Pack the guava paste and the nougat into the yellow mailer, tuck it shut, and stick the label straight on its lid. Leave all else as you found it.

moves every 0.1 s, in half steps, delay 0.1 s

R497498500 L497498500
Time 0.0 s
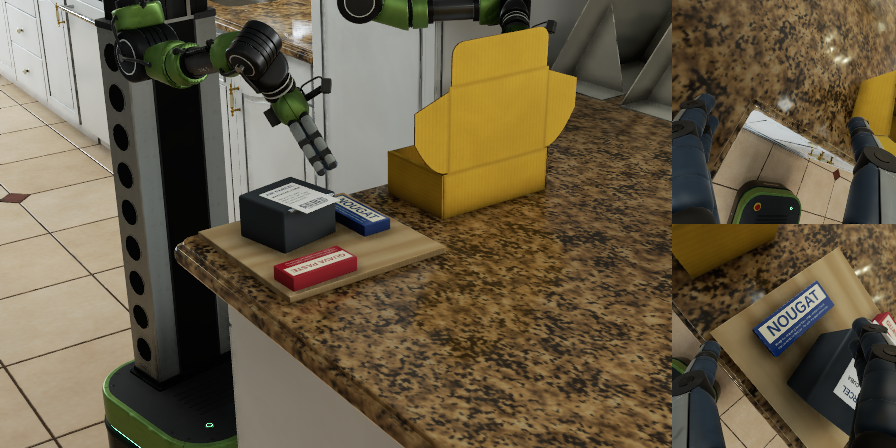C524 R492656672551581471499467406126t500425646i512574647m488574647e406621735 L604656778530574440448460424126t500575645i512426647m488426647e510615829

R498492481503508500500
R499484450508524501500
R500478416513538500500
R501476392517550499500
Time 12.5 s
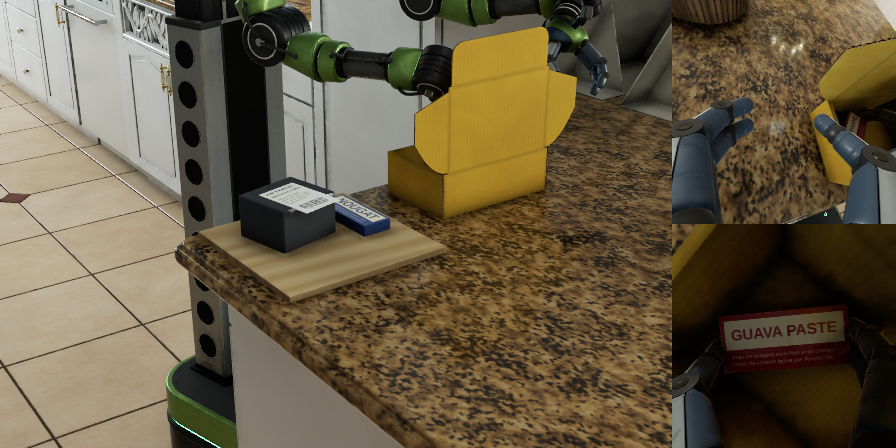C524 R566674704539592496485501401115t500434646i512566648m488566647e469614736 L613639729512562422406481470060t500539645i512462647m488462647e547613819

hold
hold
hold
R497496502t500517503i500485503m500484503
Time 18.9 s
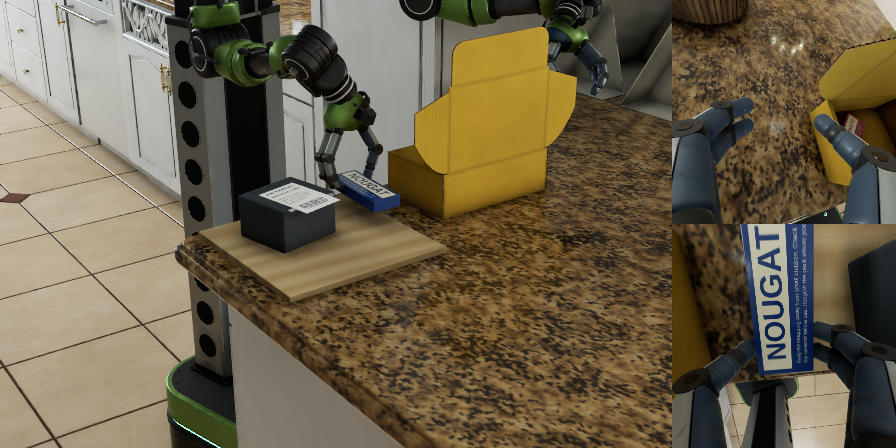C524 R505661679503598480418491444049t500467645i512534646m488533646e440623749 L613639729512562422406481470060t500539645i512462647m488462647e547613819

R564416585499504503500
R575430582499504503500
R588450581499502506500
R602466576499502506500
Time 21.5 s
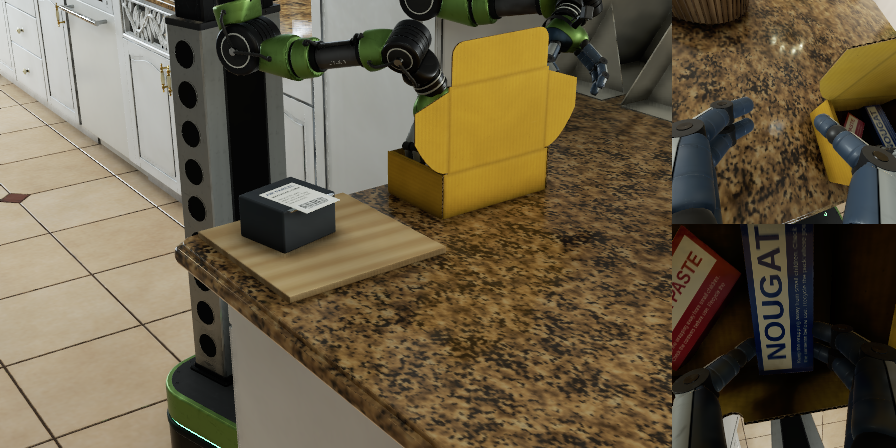C524 R542672700497597477419484444049t500467645i512534646m488533646e454621747 L613639729512562422406481470060t500539645i512462647m488462647e547613819

hold
hold
hold
hold
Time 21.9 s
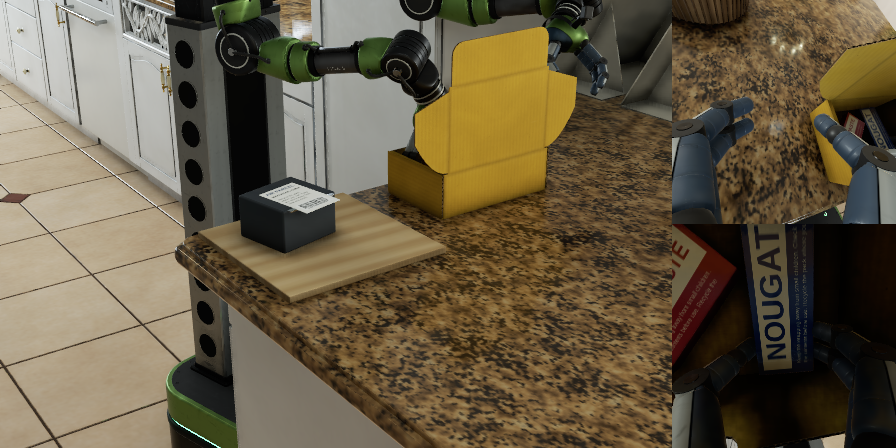C524 R542675700498597477419485444049t500467645i512534646m488533646e454621747 L613639729512562422406481470060t500539645i512462647m488462647e547613819

Rt500512497i500489498m500490498 L493494493499504498500
R498490501t500501500i500499500m500499500 L489490483499506496500
R498464501t500499500i500502500m500501500 L487486473499510496500
R497432499t500498500i500503500m500503500 L482486466500512493500
R497404495499498498500t500497500i500504500m500504500 L480482460500514493500
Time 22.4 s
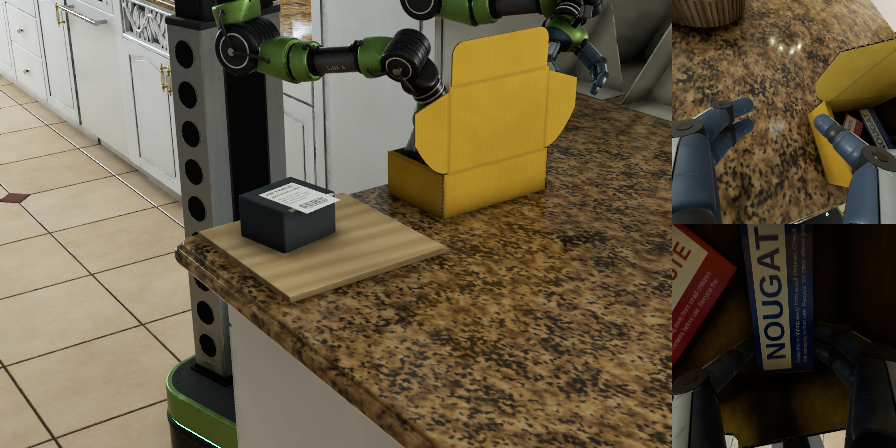C524 R542672700498597477419485444053t500465645i512536647m488534646e454621747 L612638727510561422405482473060t500539645i512462647m488462647e548611817

R495392489498496494500i500502500 L478480457499516491500
R489388473494486487500t500497500 L478478452497516492500
R482390455490478478500 L475480452497518492500
R477394441485472471500 L477478451497518492500
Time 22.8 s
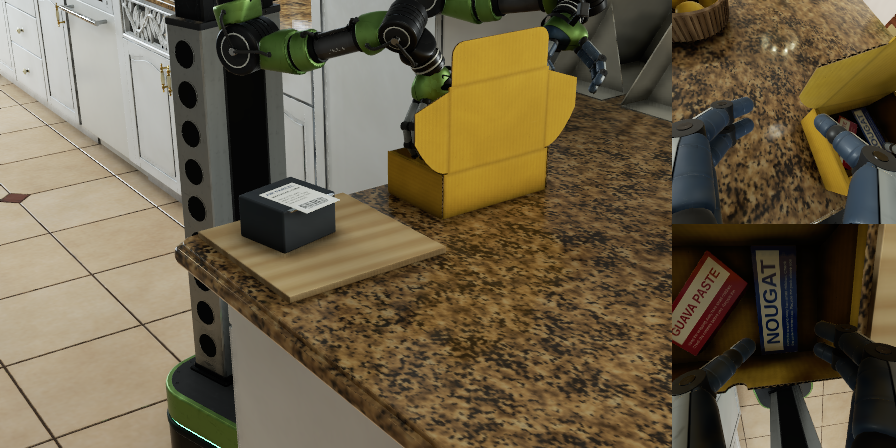C524 R541656698503597475420487441059t500462645i512538647m488537646e454621746 L609635720506560421403486482060t500539645i512462647m488462647e550609813

R473398434483468468500t500499501 L474478450499518491500
R470402431482466466500 L477478451499516491500
R470404431482466466500 L475478452499516491500
R472408430481466465500 L475482456497514492500
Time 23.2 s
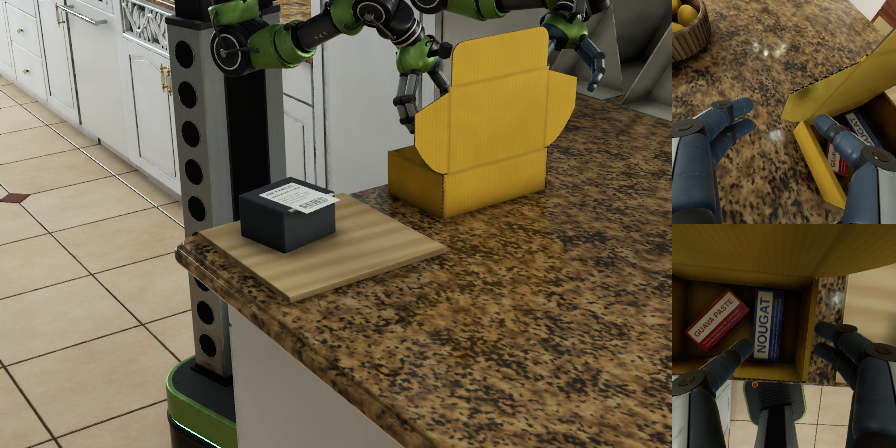C524 R538640687525592469430495429060t500460646i512538647m488538646e451621743 L605632712501560420401491491060t500539645i512462647m488462647e552606808

R475414430481466465500 L476484461498512494500
R479422430481468465500 L475488466
R483428427483468463500 L474488472498506497500
R491444426483470463500 L473490477
